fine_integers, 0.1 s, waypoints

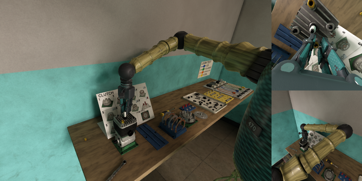R 647 -261 227, 0 0 -100, 96 -29 0, 18. Base. Camera 453 347 642, 21 -89 -41, -97 -24 4
64717,-26142,22695,-25242,-18695,-30,1777,0,0,0

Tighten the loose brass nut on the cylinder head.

64661,-26135,23137,-19408,-24752,-134,1778,-1,1,-3
